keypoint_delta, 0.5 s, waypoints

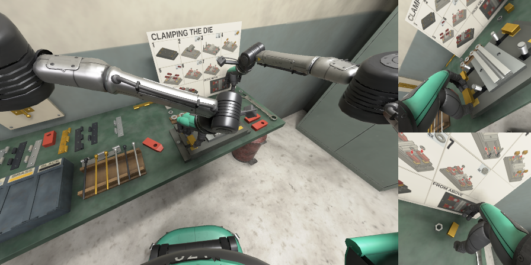R 158 367 600, 0 100 0, -11 0 99, 62, tips 15 8 124, 24 85 125, 6 85 125, -10 40 66, -21 39 60. L -19 357 274, -20 98 -7, 45 3 -89, 34, tips 15 -20 124, 24 -70 125, 7 -70 125, -10 -43 56, -22 -42 51. Base. Camera 426, 1 76 65, 100 -1 0

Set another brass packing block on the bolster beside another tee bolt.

R500500500500500495499500504t500499500i500500500m500500500r500500499l501500499 L498505500497499512509501486t502477494i499511497m499511496r500500500l501501501 B500500500
